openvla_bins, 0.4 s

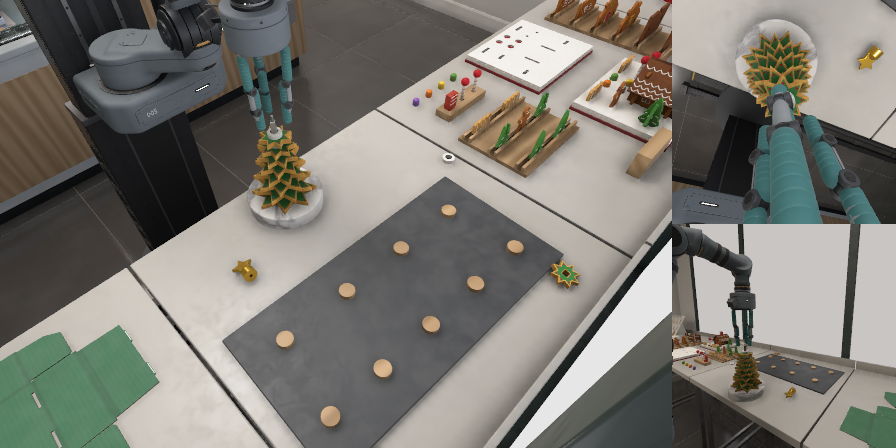R -115 -196 816, 3 64 77, 36 71 -61, 40. Base. Camera 725, -3 -64 -77

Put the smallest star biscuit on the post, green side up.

127 117 115 128 128 128 79 128 128 128
